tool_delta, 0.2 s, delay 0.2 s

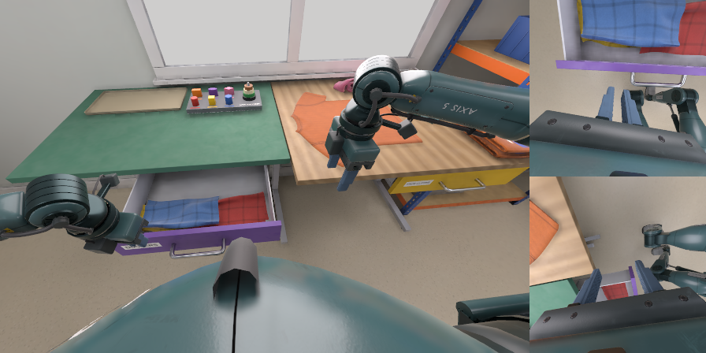R 168 340 306, 0 100 1, 10 1 -99, 60. L -293 442 190, 0 99 14, 100 1 -7, 14. Base. Head -6 49. Camera 1244, 0 75 66, 100 0 0

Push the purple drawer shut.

R500500500500500500500 L500500501500500500500 B502500500 E500500
